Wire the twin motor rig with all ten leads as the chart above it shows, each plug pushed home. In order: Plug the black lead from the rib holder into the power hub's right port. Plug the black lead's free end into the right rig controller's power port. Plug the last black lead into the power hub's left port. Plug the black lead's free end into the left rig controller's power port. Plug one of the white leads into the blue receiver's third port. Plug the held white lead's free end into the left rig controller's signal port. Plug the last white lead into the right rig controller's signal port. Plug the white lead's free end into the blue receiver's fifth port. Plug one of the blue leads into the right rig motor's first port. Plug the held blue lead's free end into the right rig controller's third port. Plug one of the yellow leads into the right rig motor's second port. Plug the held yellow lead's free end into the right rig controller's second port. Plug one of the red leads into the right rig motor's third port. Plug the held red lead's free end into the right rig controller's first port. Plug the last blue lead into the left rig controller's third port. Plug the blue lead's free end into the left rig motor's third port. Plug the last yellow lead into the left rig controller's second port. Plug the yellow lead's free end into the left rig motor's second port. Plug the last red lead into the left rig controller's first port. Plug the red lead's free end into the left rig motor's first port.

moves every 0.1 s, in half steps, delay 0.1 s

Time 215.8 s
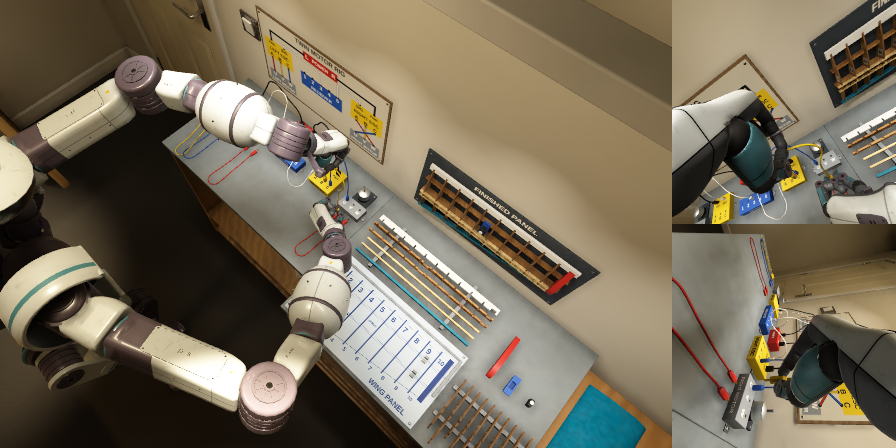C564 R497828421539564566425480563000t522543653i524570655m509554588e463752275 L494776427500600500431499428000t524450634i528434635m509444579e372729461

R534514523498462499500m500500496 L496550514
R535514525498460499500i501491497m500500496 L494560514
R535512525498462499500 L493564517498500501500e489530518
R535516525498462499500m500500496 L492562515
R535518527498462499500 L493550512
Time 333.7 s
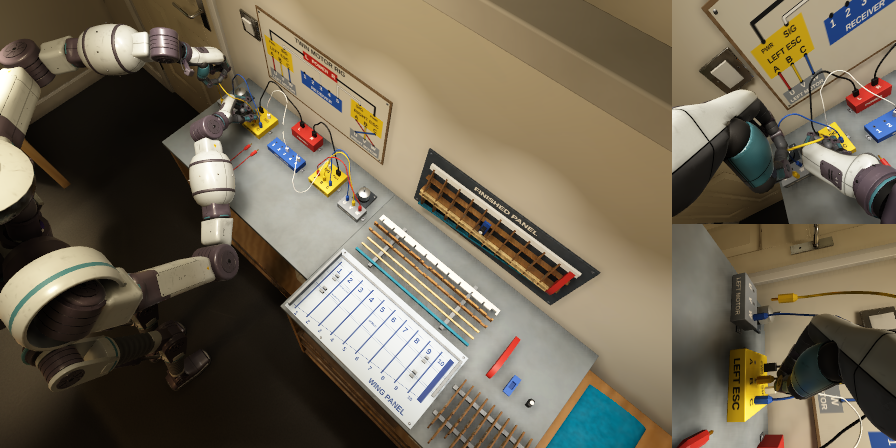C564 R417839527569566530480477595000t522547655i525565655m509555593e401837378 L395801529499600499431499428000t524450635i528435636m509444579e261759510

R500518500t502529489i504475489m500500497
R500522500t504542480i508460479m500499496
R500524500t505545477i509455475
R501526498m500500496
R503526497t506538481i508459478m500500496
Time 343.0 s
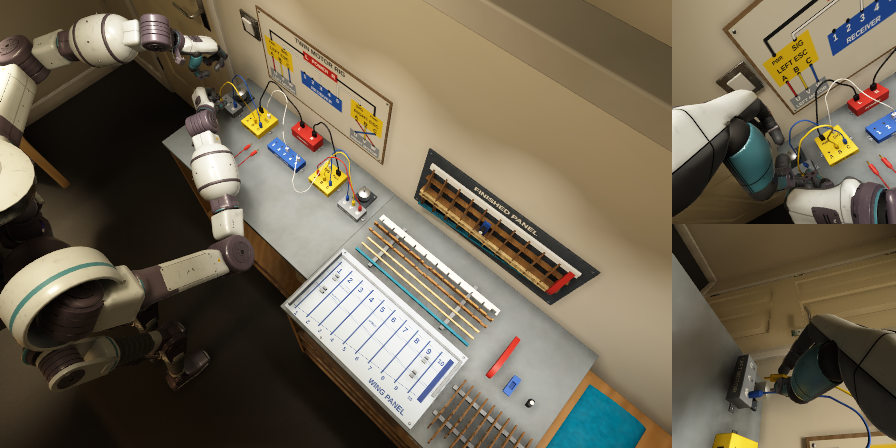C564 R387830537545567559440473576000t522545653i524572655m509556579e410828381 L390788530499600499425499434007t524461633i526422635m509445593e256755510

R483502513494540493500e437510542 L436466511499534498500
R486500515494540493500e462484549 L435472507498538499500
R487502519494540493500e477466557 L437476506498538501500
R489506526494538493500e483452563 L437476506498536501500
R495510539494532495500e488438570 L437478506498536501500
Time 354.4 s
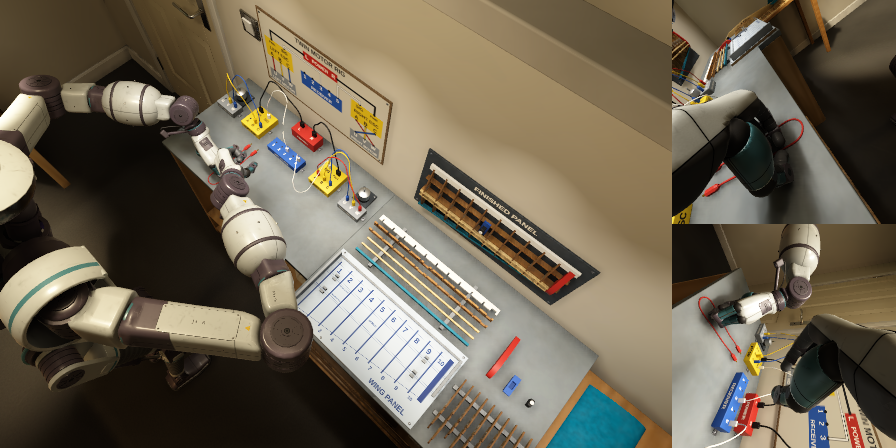C564 R425805454544566561428485568014t522534653i523582655m508555592e470757302 L384860477500600500432500573000t524455633i527428634m509445593e259787503

Lt500497500i500503501
Lt500497500i500503501
Lt500497500i500504501
Lt500496500
Li500504501
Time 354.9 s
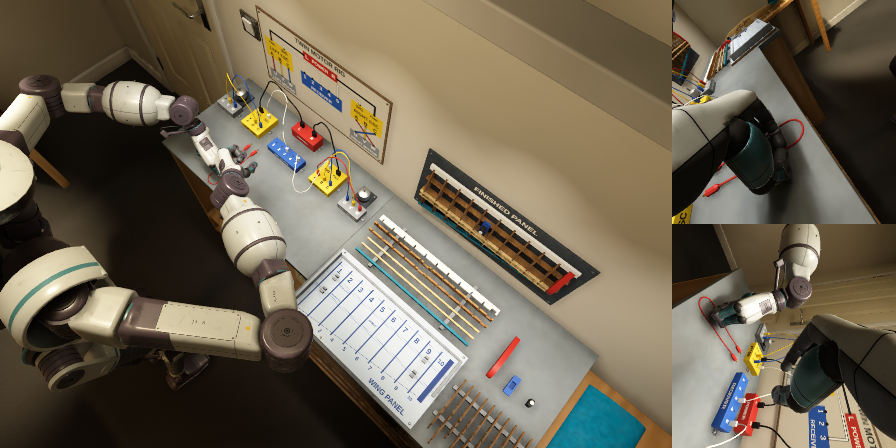C564 R425805454544566561428485568014t522534653i523582655m508555592e470757302 L384860477500600500432500573000t524450633i528433635m509445593e259787503

Lt500496500i500504500
Lt500496500
L499508502t500499499i500501500
Lt501496497i501504498m500500497
Lt501495497i501505498m500501496
Lt502490495i502509496
L499506502t502486492i502513493m500500496
L499500502m500500496e501492504
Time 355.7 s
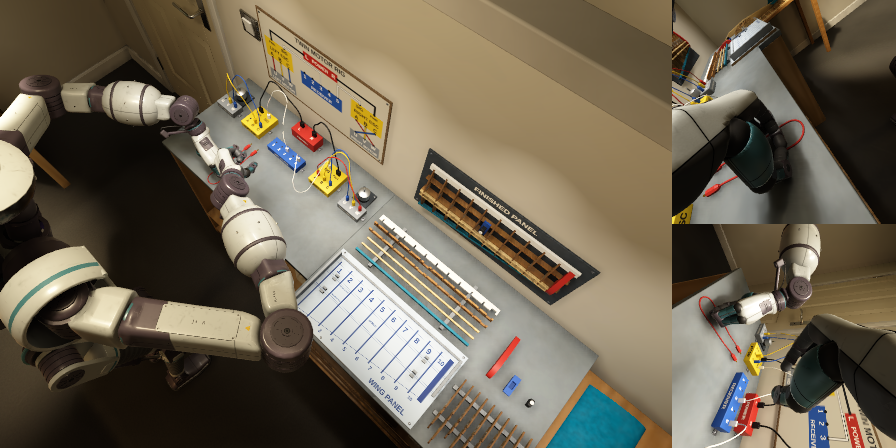C564 R425805454544566561428485568014t522534653i523582655m508555592e470757302 L384860477500600500432500573000t526450634i530434635m509446589e259787503

L498492501t501486492m500500496
L505482503500494500500m500500496
L512472507500486500500m500500496
L522462510500478500500i495510493m500500496
L527454515500472500500m500500496
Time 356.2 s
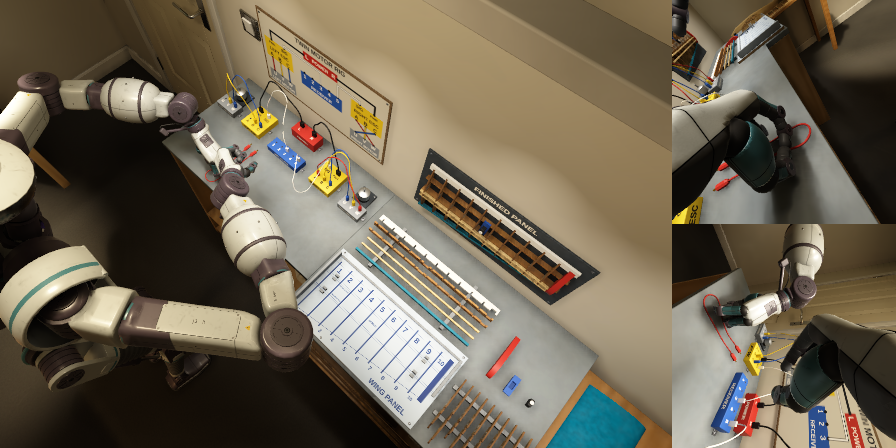C564 R425805454544566561428485568014t522534653i523582655m508555592e470757302 L387855478500600500425499566000t529450634i535435635m509446582e259784504

L533448519500466500500m500499497
L535444521500462500500
L537442520500462500500m500499499e509474510
L537444520499462498500
L537444520499462498500
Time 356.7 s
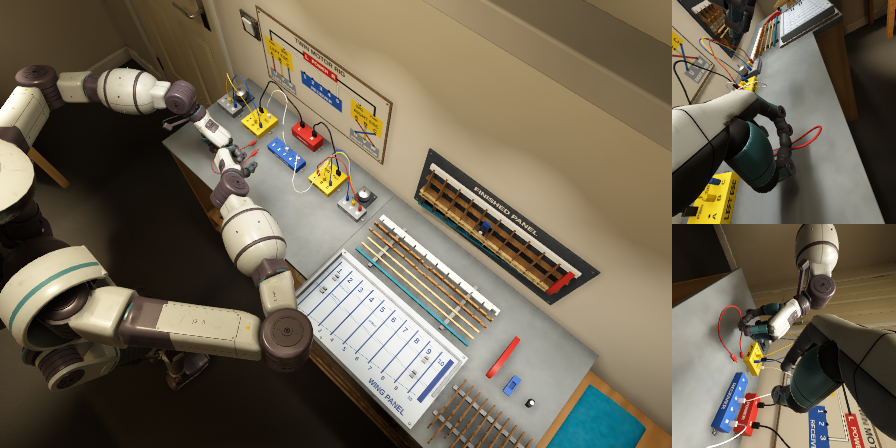C564 R425805454544566561428485568014t522534653i523582655m508555592e470757302 L396840484499600500407499538000t529450634i535435635m509445579e261779506

L535444519500464500500
L537444518500464500500
L537446518500462500500
L535444521502462499500
L535444521502462499500
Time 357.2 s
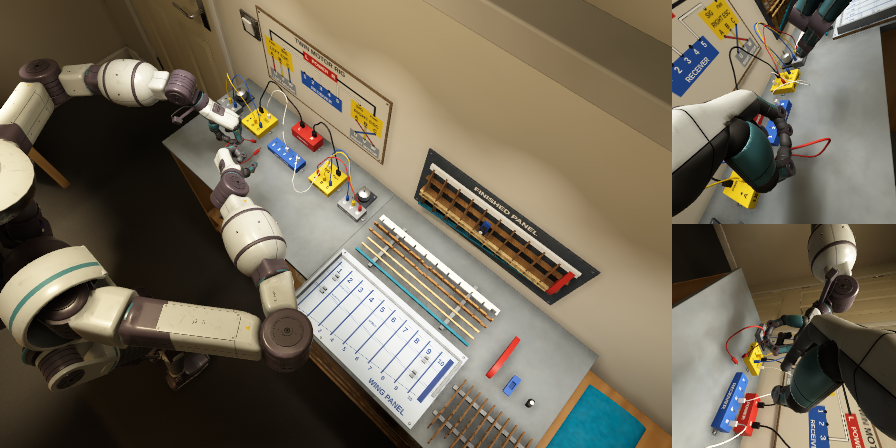C564 R425805454544566561428485568014t522534653i523582655m508555592e470757302 L406825489499600499400499503000t529450634i535435635m509444579e268775508

L534446517502464499500e533478507
L530448516500464500500
L527448515500464500500
L522452512500462500500
L517452509502462499500
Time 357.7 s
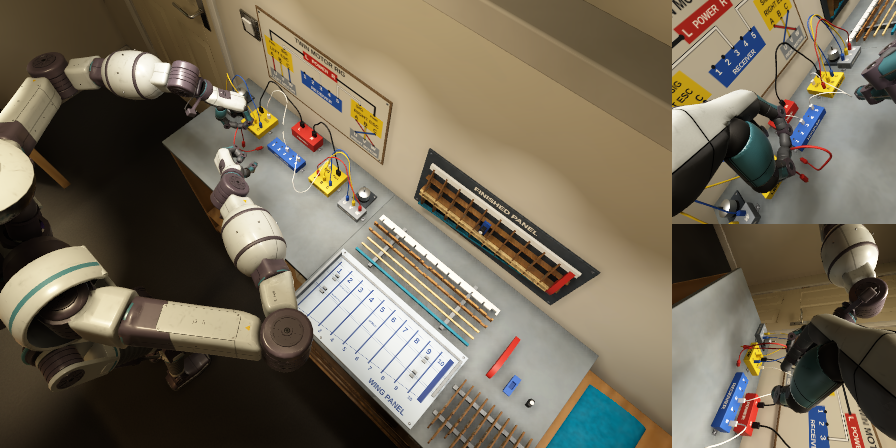C564 R425805454544566561428485568014t522534653i523582655m508555592e470757302 L414811494499600498405499469000t529450634i535435635m509444579e277770509

L512454507502462499500
L507456504502462499500
L502458501501464502500e530478502
L495460506501464502500e526474503
L489454514501464502500
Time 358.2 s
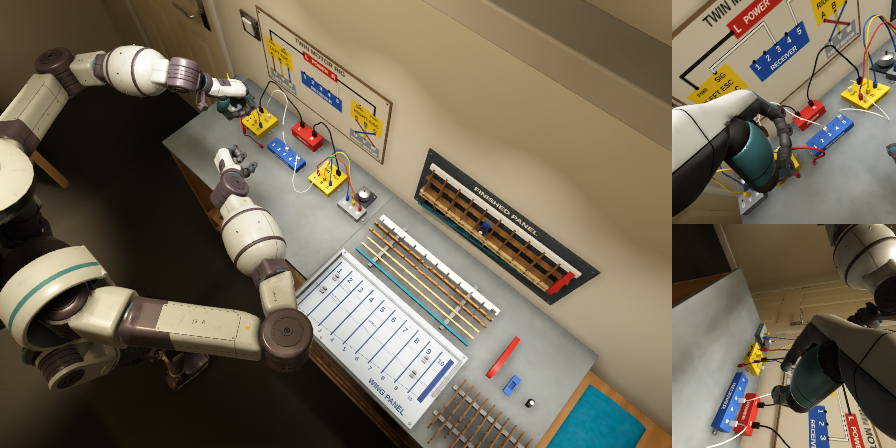C564 R425805454544566561428485568014t522534653i523582655m508555592e470756302 L415799496500600499421499438000t529450634i535435635m509444579e284765510

L483446520500474500500
R499498504 L477428528500484500500
R491504517 L467420537
R479508534 L461420545e471456507
R466514554 L459436552e460464506
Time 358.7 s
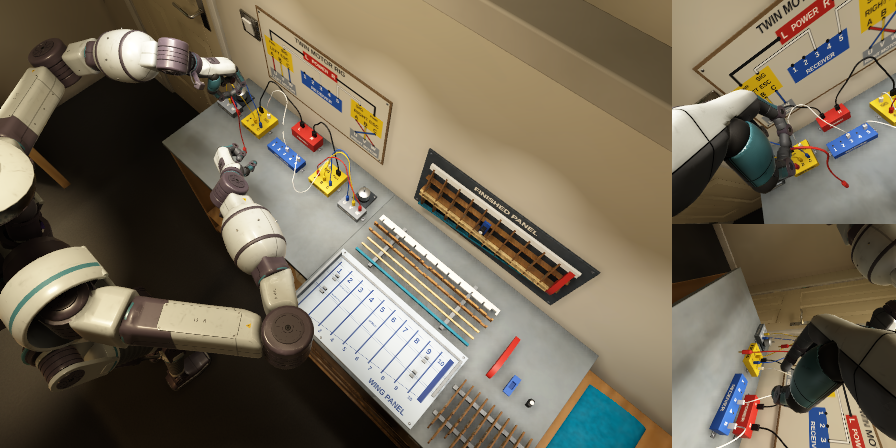C564 R423806457544566561428485568014t522534653i523582655m508555592e470758307 L408780504500600499431499428000t529450634i535435635m509444579e281756511

R455516572 L459456552e457476502
R446520585 L461480551
R444520592 L464492546
R441522595499500498500e484532620 L471502536
R439520597e478526621 L477498528
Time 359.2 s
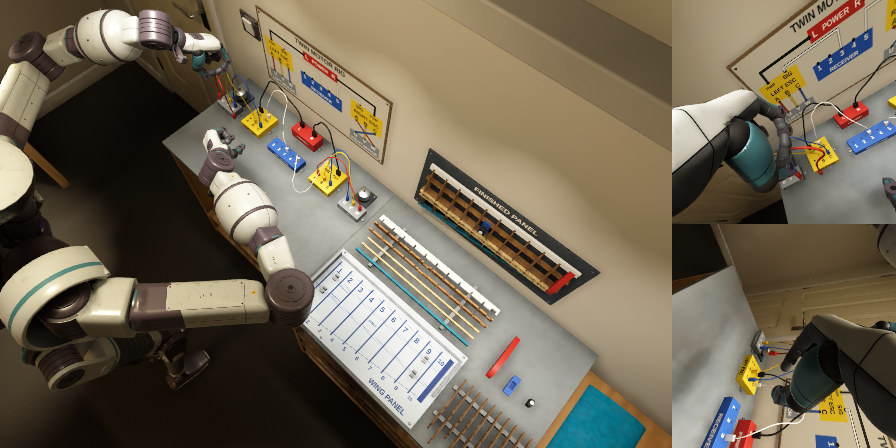C564 R409811480544567560428486568014t522534653i523582655m508555592e468767335 L399775516499600498431498428000t529450634i535435635m509444579e270754511

R439522596e472528615 L484500522
R440522593 L488502516
R448518584 L492500509
R455516572 L495500504
R464512555
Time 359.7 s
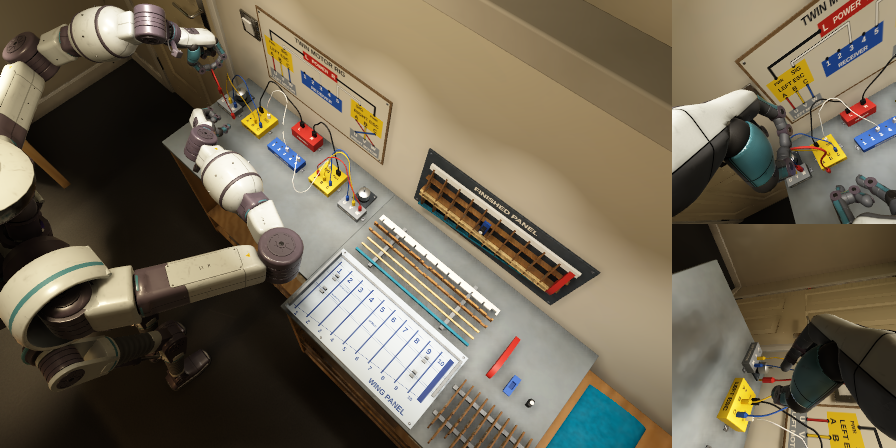C564 R394816503544567560428487568014t522534653i523582655m508555592e459774363 L395775520499600498431498428000t529450634i535435635m509444579e267754511

R475508541 L500498500
R488506522
hold
hold
hold
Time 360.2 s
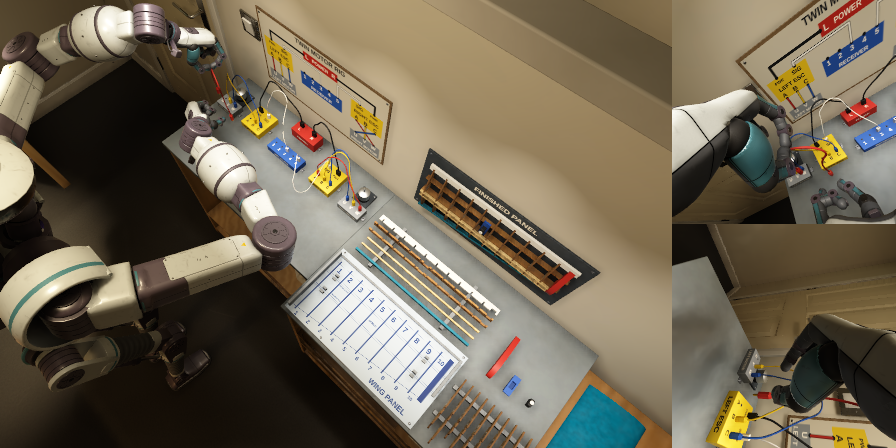C564 R391818509544566560428486568014t522534653i523582655m508555592e456776369 L395774520499600498431498428000t529450634i535435635m509444579e267754511

hold
hold
hold
hold
hold
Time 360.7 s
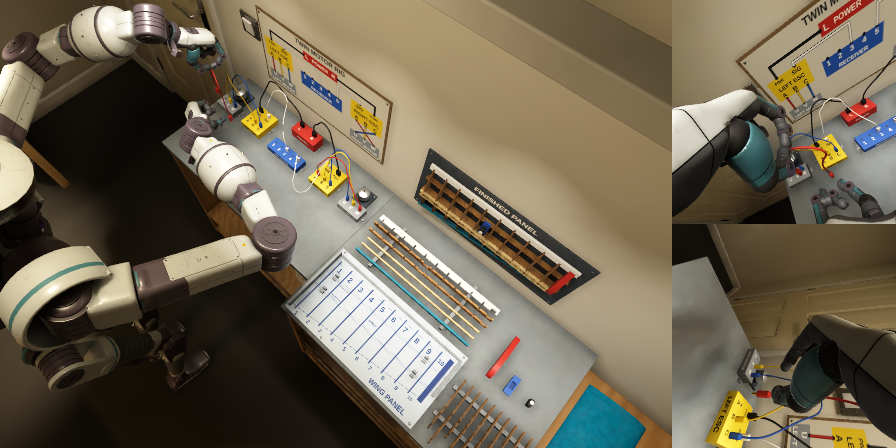C564 R391818509544566560428486568014t522534653i523582655m508555592e456776369 L395775520499600498431498428000t529450634i535435635m509444579e267754511

hold
hold
hold
R511514501504500505500
R524528503507500508500
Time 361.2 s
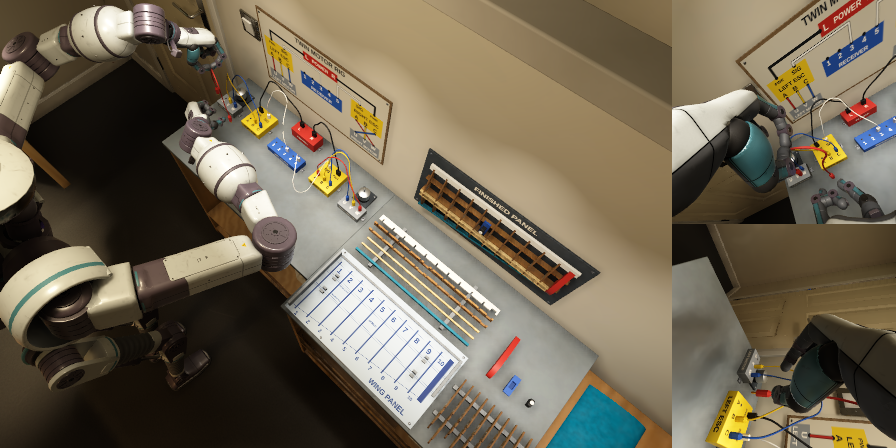C564 R391818509543566561428485568014t522534653i523582655m508555592e456777368 L395774520499600498431498428000t529450634i535435635m509444579e267754511

R534538509509500510500e502538470
R538534514511500507500
R528528517
R520516519502500501500 L500500500
R510506514
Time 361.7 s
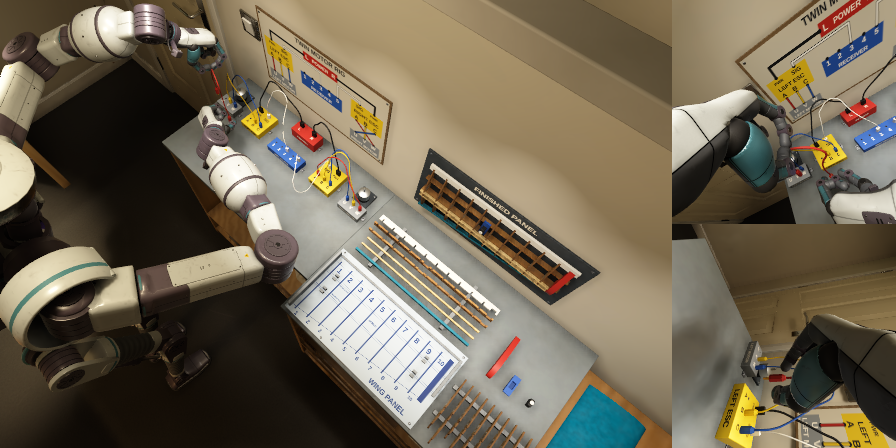C564 R399826513540565565429477567014t522534653i523582655m508555592e455784364 L396774520499600499431498428000t529450634i535435635m509444579e267754511

hold
hold
hold
hold
R495500497499500502500
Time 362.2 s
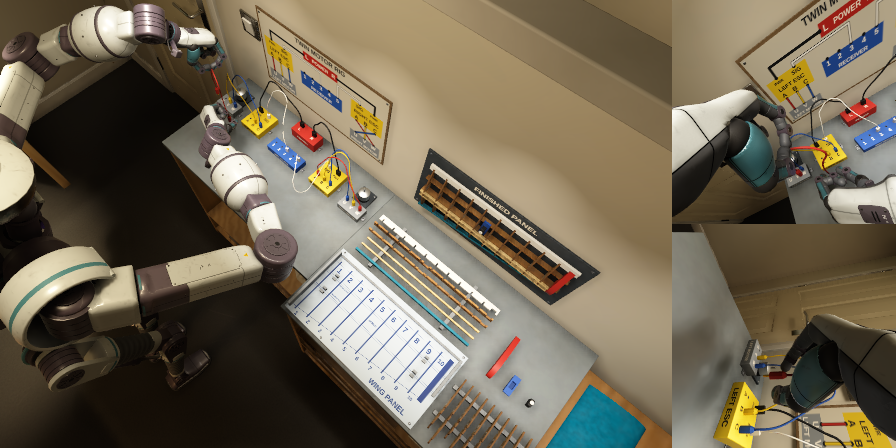C564 R400826513540565565429477567014t522534653i523582655m508555592e455784364 L396774520499600499431498428000t529450634i535435635m509444579e267754511

R493500496495500504500
hold
hold
hold
hold
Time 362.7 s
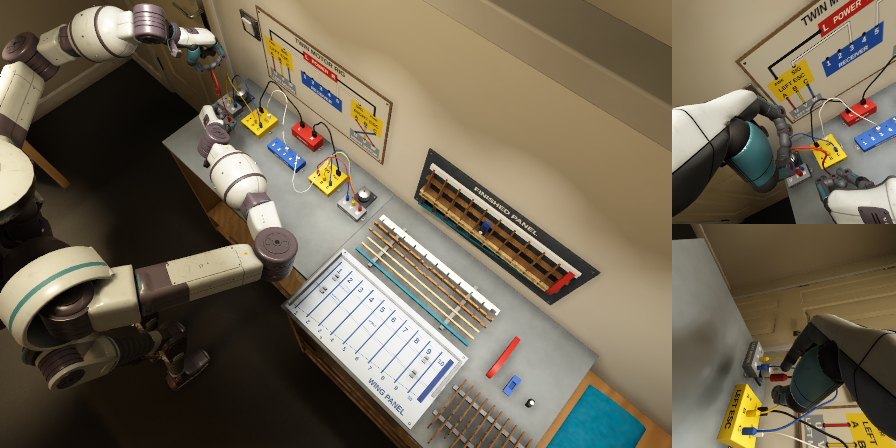C564 R399826513539567563430477567014t522534653i523582655m508555592e456783364 L395775520499600498431498428000t529450634i535435635m509444579e267754511

hold
Rt499503500i500496500
R499500498
Ri500496500
Rt500503500i500496500
Ri500496500
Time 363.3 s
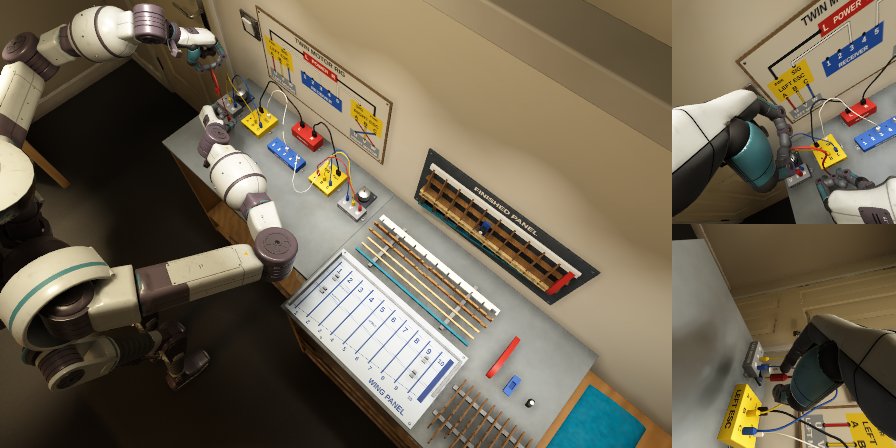C564 R399826512539567563430477567009t521537653i523578655m508555592e456783364 L395775520499600498431498428000t529450634i535435635m509444579e267754511

Rt500503500i500496500
Rt500503500i501496500
Rt500503500i501496500
Rt500503500i501496500
Rt500503500i500496500
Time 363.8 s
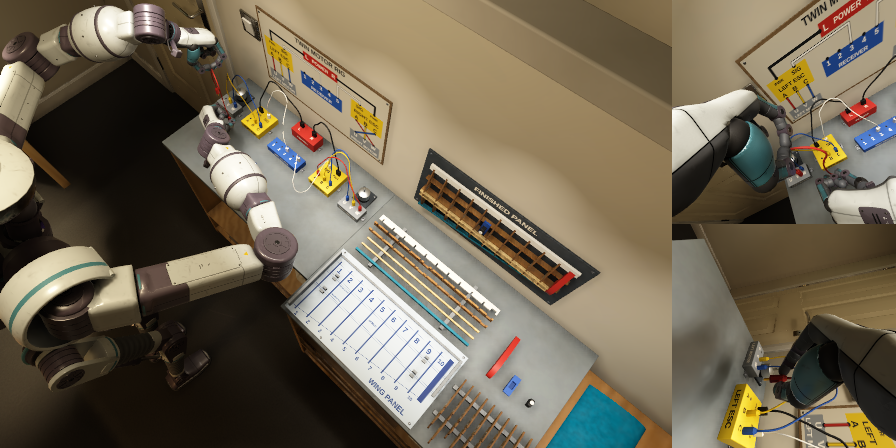C564 R399826512539567563430477567003t522541653i524572655m508555592e456783364 L395775520499600498431498428000t529450634i535435635m509444579e267754511

Rt500501499i500498499
Rt500505499i500495498m500500498
Rt501509497i502491496m501500496
Rt501510497
Rm500500496
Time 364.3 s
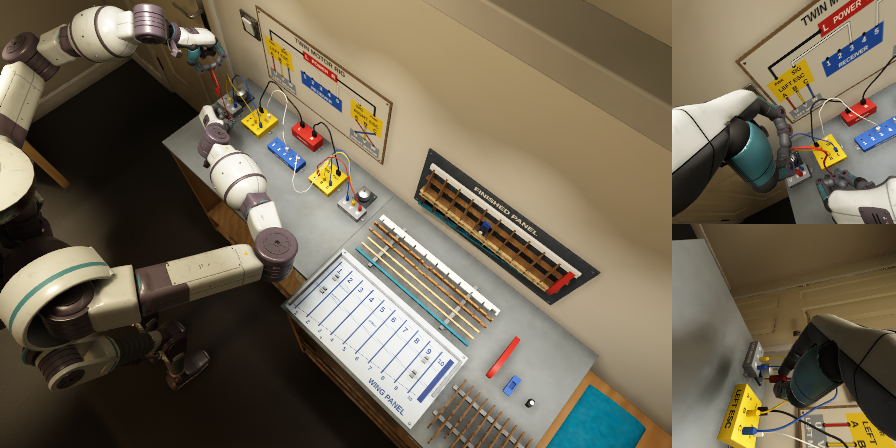C564 R399826512539567563430477567000t521542653i525570654m509555590e456783364 L395775520499600498431498428000t529450634i535435635m509444579e267754511

Rt501508498i501494498m500500496
Rt501504499i500497499m500500496
Rt501503500i500498500m500500496
Rm500500496
Rm500500498
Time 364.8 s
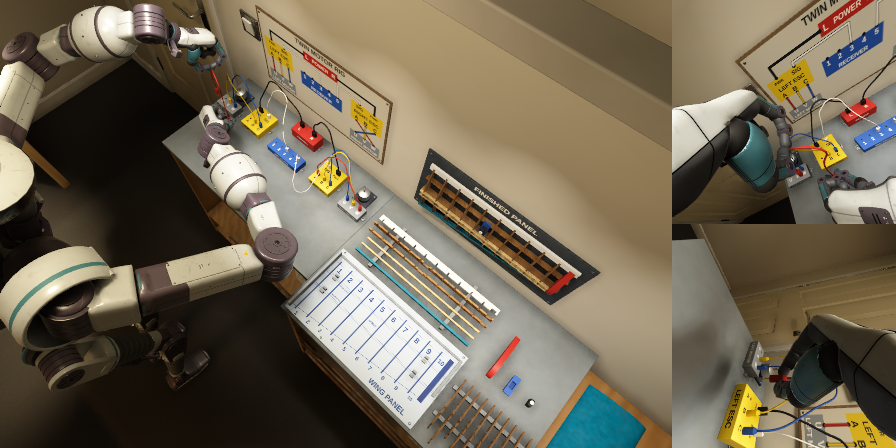C564 R399826512539567563430477567001t521541653i525571654m509555584e456783364 L395775520499600498431498428000t529450634i535435635m509444579e267754511

Rt501504499i500496499
hold
hold
R504504513500510500500 L498512507
R508510527500522500500 L494528514
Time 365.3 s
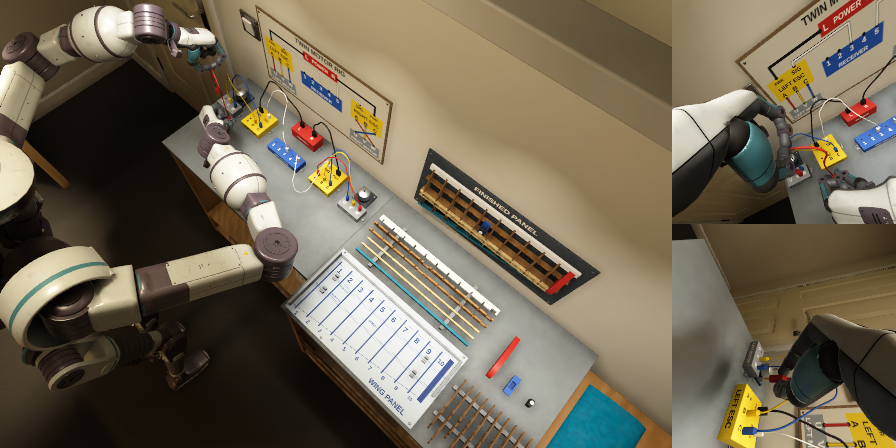C564 R399826513539567563430477568001t522541653i524571655m509555582e455784365 L395775520499600499431498428000t529450634i535435635m509444579e267754511

R511518538499532498500t501505499i501495499 L490546524
R515516543499538498500t501506498 L486556531502498499500e474516495
R514516546501540498500t501507498i501493498m500500498 L484568536e469520495
R516516545501542496500t501509498i501492498 L482576537e467524493
R515522543499542496500t501509498i501491497m500501497 L483574534
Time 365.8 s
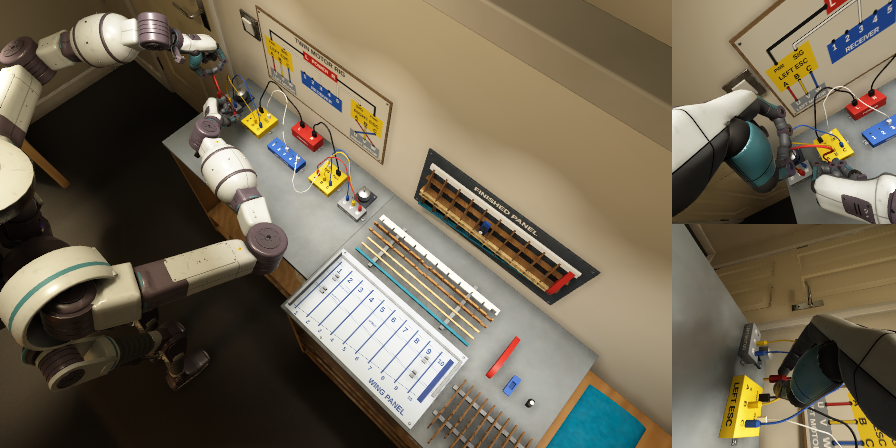C564 R403830523557567548454478586000t522542653i524570655m509555581e442797377 L392789528499600499431499427000t529450634i535435635m509444579e260760510

R520518544501538496500t501510497i502490497 L486558531
R524528537501532498500e450518548 L490546524
R528532529501524498500e465512536 L494532516
R528532517 L498514507
R523530506499504498500
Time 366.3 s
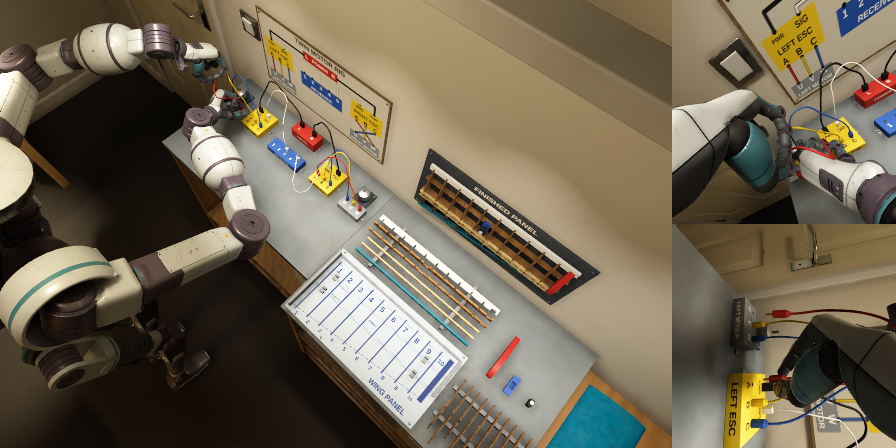C564 R409837532569566530479479595000t522542653i525570655m509556579e430802388 L389802534499600499431499428000t529450634i535435635m509444579e257764509

R515516502t501508498i501492497
Rt501505499i500496499 L499500498
R500502500t501504499i500497499m500500501
Rm500499502
Rm500499503
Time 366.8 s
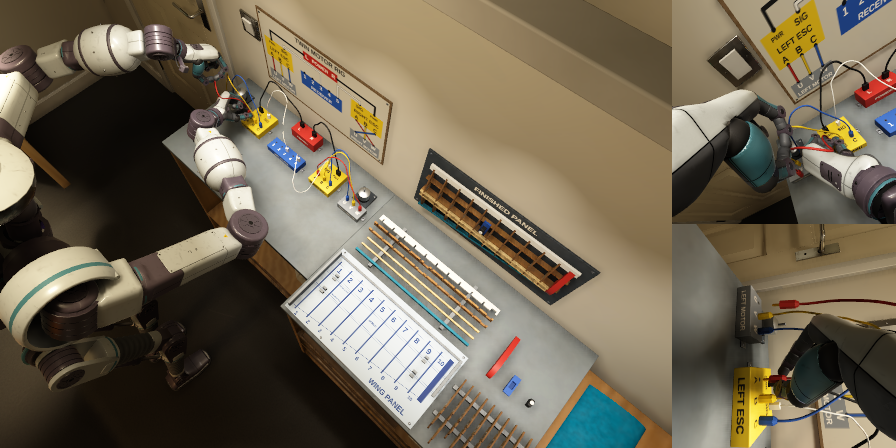C564 R412840532570566529480479596001t522542653i524571655m509556579e430803388 L389802534499600499431499428000t529450634i535435635m509444579e256764509

hold
hold
hold
R499502498
R499504496
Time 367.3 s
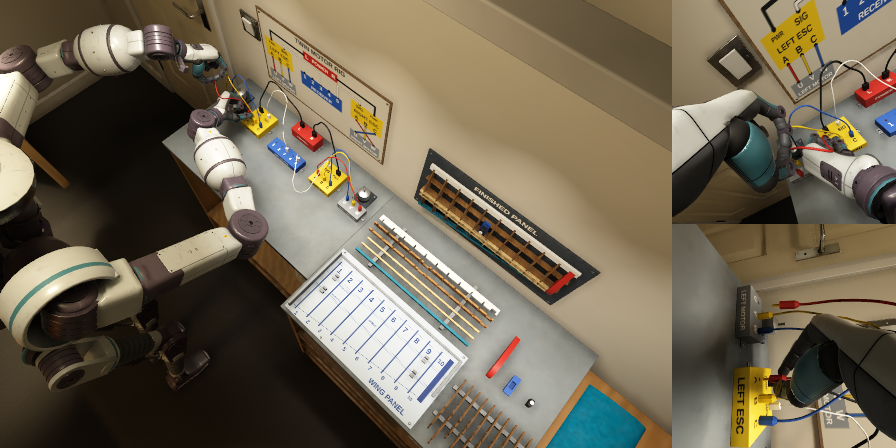C564 R412840532570566529480479596001t522542653i524571655m509555582e430803388 L389802534499600499431499428000t529450634i535435635m509444579e257764509

R499506498
R500508500
R500512500
R499514498
hold
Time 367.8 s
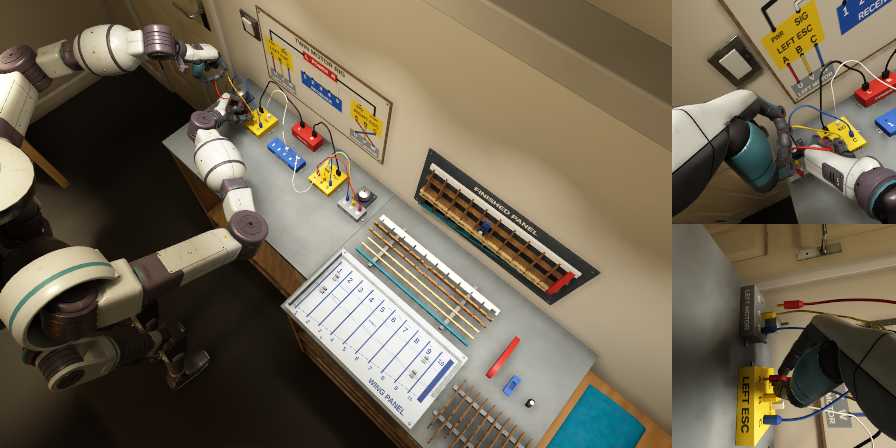C564 R412843532570566529480479596001t521542653i524571655m509555582e429804387 L389802534499600499431499428000t529450634i535435635m509444579e257764509

Rt501505499i501494498
Rt502506499i501493498m500500499
Rt502507498i501492497m500501498
Rt502508498i501492497
Rt503518494i503482493m500500499
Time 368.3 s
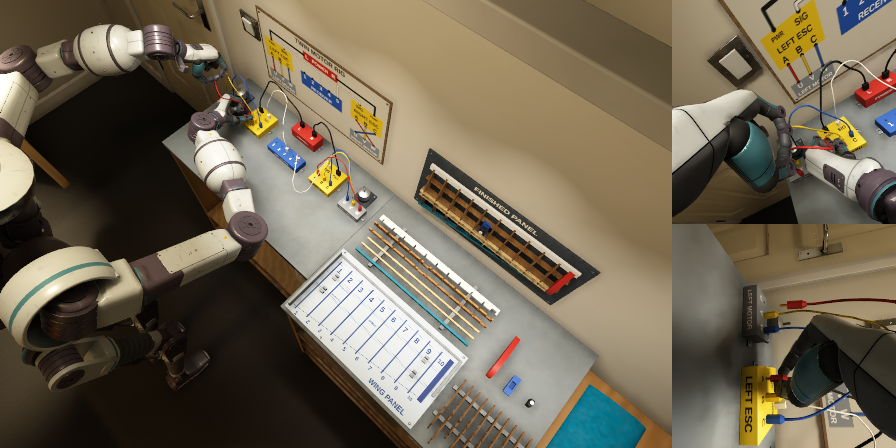C564 R412843531570566529480479596000t521542653i524570655m509556581e429804387 L389802534499600499431499428000t529450634i535435635m509444579e257764509

R500504500t505531487i506470486m500499501
Rt506538482i507463480m500499500
R500504500i508463480m500500499
R502504499
R502506499
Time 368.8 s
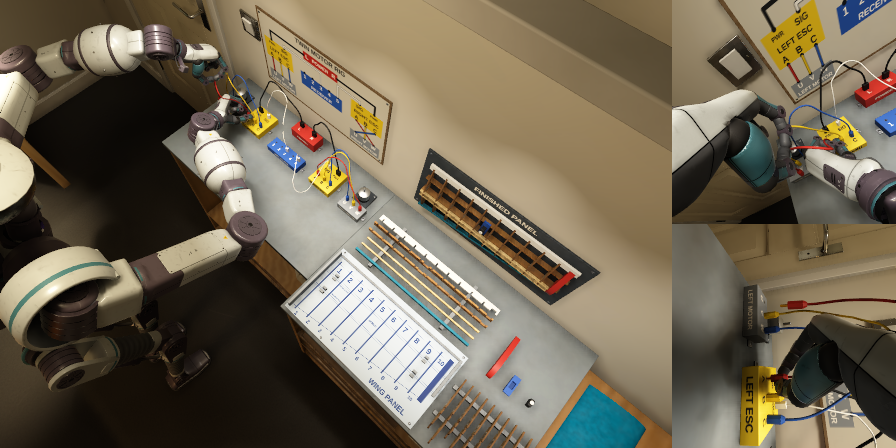C564 R412843532570566529480479596000t520545652i525569654m509555580e429805387 L389802534499600499431499428000t529450634i535435635m509444579e257764509

R502508499m500501499
R503514497
R503520497
R505522496
R505522494
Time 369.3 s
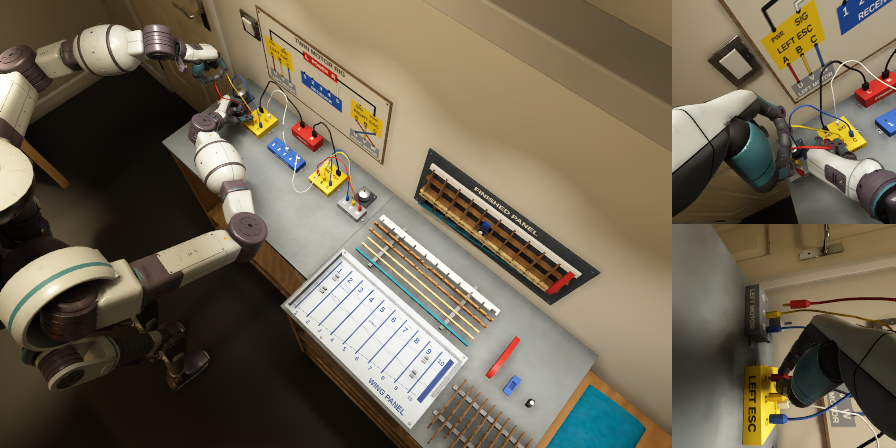C564 R412845531570565530479478595000t519546651i524570654m509556579e429806387 L389802534499600499431499428000t529450634i535435635m509444579e256764509

R505524494t509535484
R507524494
R507524494t508534484
R505524496
R504522501
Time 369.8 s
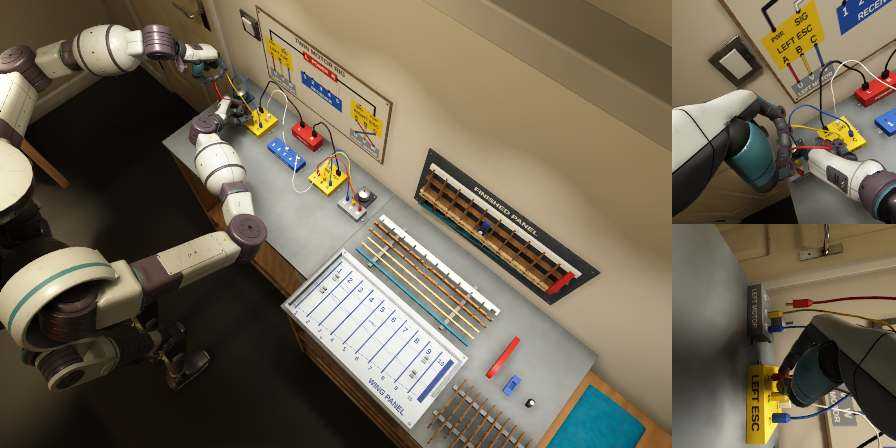C564 R412845531570565530479478595000t518548651i524571655m509556579e429806386 L389802534499600499431499428000t529450634i535435635m509444579e256764509

R503516503
R503508503
R505504503e503490503
R504504501
hold
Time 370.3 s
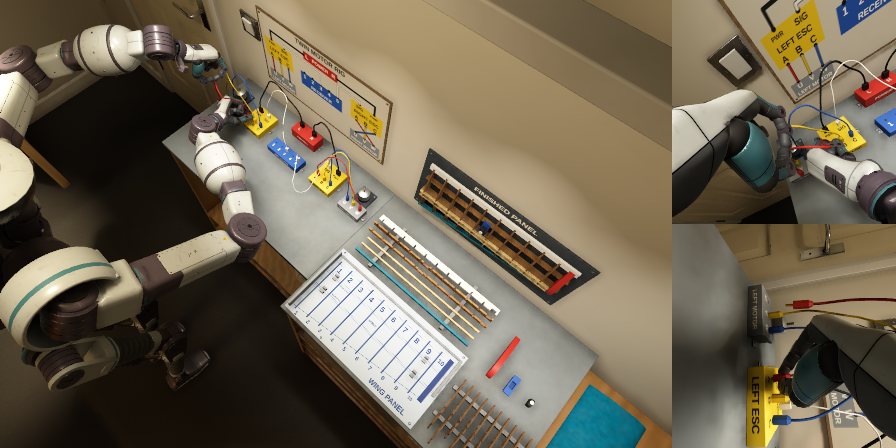C564 R412845532570565530479479596000t517548651i524571655m509556579e429805387 L389802534499600499431499428000t529450634i535435635m509444579e257764509

hold
hold
Rt507526490i506470486
Rt502509497i502489496
Rt500499500i500501500
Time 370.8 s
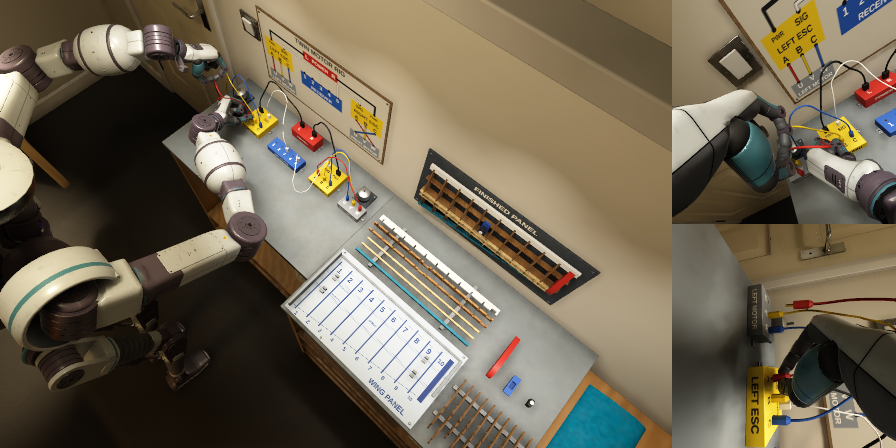C564 R412845532570566529480479596000t517547651i524571655m509556579e429805387 L389802534499600499431499428000t529450634i535435635m509444579e257764509

hold
Rt501499500
Ri500500499
Rt501497500i500502499
Rt502492501i499506499m500499503
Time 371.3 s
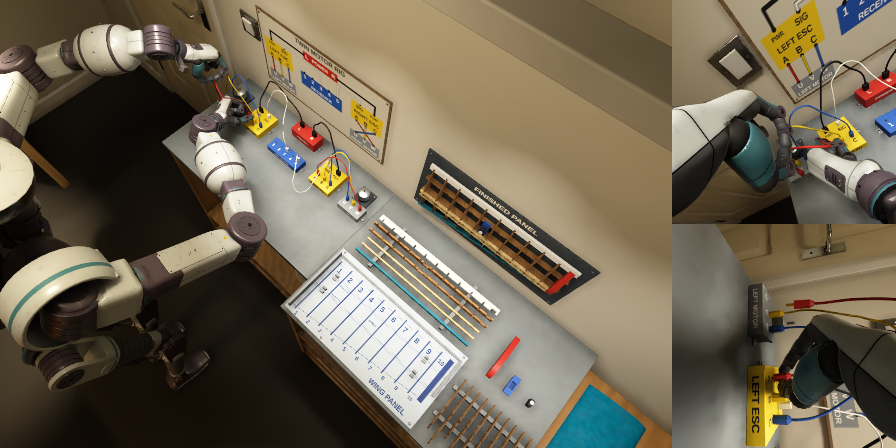C564 R412846532570566529480479596000t516546651i524574655m509556579e429805387 L389802534499600499431499428000t529450634i535435635m509444579e257764509

Rt504489502i499507500m500499504
Rt505488503i499504501m500499509
Rt504489503m500499505
Rt502490503m500500503
Rt501491502m500500503
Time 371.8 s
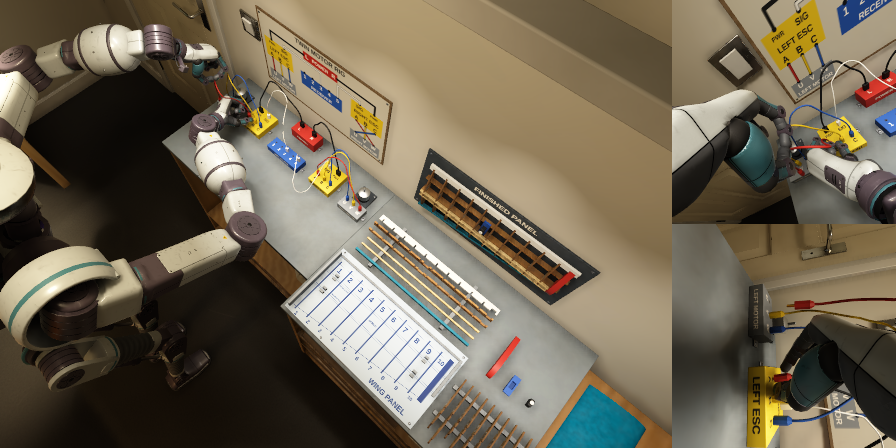C564 R411846532570566529480479596010t524538652i523580655m509554587e429805387 L389802534499600499431499428000t529450634i535435635m509444579e256764509

Rt499491502
R504500499
R502494501502500501500t498491502m500500503
R503486503
R502478501502500501500t496493501m500500503
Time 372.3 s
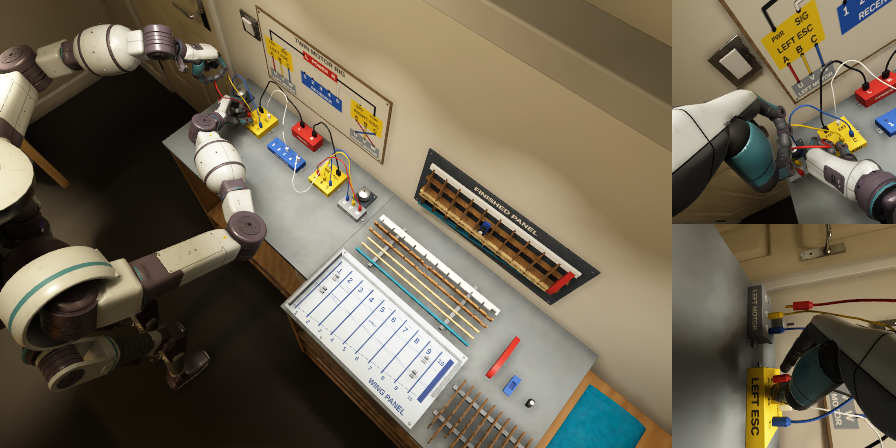C564 R411845532569566530480478595013t525534654i523580655m509554591e429805387 L389802534499600499431499428000t529450634i535435635m509444579e256764509

R502472501
R502474499t494496500
R502476499t493497500
R501486502t497501499
Rt501506499
